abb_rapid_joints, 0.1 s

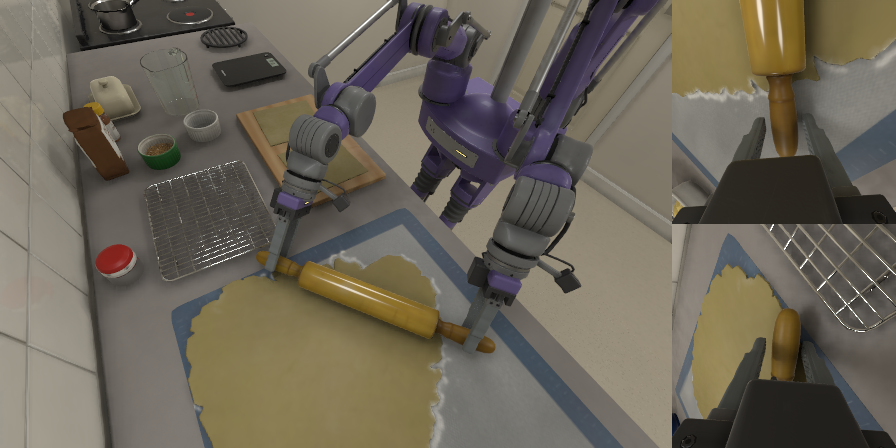R joints -27 64 94 2 48 78, 762 224 37, 53 33 -78, -62 -48 -62, 40. L joints 30 27 122 -3 58 -80, 537 512 37, 38 30 -87, -69 -54 -49, 41. Torso joints 331. Camera 837 551 567, -32 -52 -79, -87 49 3
T_ROB_R: MoveAbsJ [-26.5,63.7,93.7,2.4,48.2,78.2], vmax, fine, tool0;
T_ROB_R: g_MoveTo 40.0;
T_ROB_L: MoveAbsJ [30.0,27.2,121.6,-2.8,57.6,-80.5], vmax, fine, tool0;
T_ROB_L: g_MoveTo 41.0;
Set_torso [331.4];

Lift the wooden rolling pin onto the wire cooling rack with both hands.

T_ROB_R: MoveAbsJ [-26.6,64.5,93.4,2.4,48.1,78.3], vmax, fine, tool0;
T_ROB_L: MoveAbsJ [30.0,27.8,121.8,-2.8,57.6,-80.5], vmax, fine, tool0;
